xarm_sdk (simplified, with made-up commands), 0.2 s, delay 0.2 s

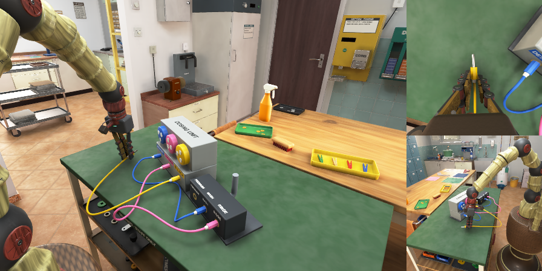R 442 390 39, 12 7 -99, 49 -87 -1, 15. Base. Camera 130 -455 531, 58 69 -43, 76 -64 1
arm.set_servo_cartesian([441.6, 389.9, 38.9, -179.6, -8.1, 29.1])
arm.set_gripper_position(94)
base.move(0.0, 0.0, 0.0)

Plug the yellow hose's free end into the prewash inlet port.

arm.set_servo_cartesian([430.0, 331.9, 121.9, -175.9, -19.8, 22.0])
arm.set_gripper_position(2)
